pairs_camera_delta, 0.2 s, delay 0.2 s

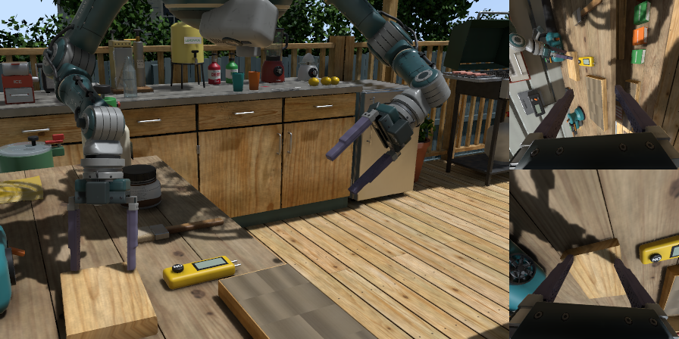R -249 154 815, 0 100 0, 100 0 2, 80. L 163 3 893, -72 68 -14, 53 68 51, 80. Camera 431, 1 -96 -29

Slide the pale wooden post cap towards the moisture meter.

R: position x=+7 y=-5 z=+33 rotation rx=+0.6 ry=+15.3 rz=+4.6 grip=+1 | L: position x=+0 y=+0 z=+1
